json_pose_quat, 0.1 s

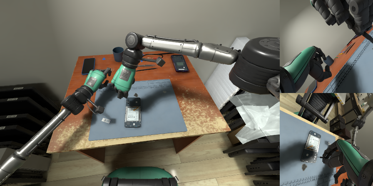R 458 63 844, 19 14 -97, -93 36 -13, 1, tips 13 35 124, 21 50 123, 4 52 123, -9 33 67, -19 34 62. L 574 161 824, 74 -24 -63, -53 37 -76, 11, tips 17 -29 106, 18 -65 108, 7 -44 74, -10 -40 66, -21 -39 60. Base. Head 0 44. Camera 148 0 1258, 60 0 -80, 0 -100 0
{"right": {"position": [0.458, 0.063, 0.844], "rotation": [0.119, -0.567, 0.815, 0.004], "gripper": 0.001, "thumb": [0.013, 0.035, 0.124], "index": [0.021, 0.050, 0.123], "middle": [0.004, 0.052, 0.123], "ring": [-0.009, 0.033, 0.067], "little": [-0.019, 0.034, 0.062]}, "left": {"position": [0.574, 0.161, 0.824], "rotation": [0.283, -0.460, 0.777, -0.322], "gripper": 0.011, "thumb": [0.017, -0.029, 0.106], "index": [0.018, -0.065, 0.108], "middle": [0.007, -0.044, 0.074], "ring": [-0.010, -0.040, 0.066], "little": [-0.021, -0.039, 0.060]}, "base": [0.000, 0.000, 0.000], "head": [0.003, 0.766]}

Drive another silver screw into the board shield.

{"right": {"position": [0.458, 0.063, 0.843], "rotation": [0.119, -0.553, 0.825, 0.002], "gripper": 0.000, "thumb": [0.012, 0.038, 0.124], "index": [0.021, 0.049, 0.123], "middle": [0.004, 0.050, 0.122], "ring": [-0.009, 0.032, 0.068], "little": [-0.019, 0.033, 0.063]}, "left": {"thumb": [0.017, -0.028, 0.106]}, "head": [0.004, 0.766]}
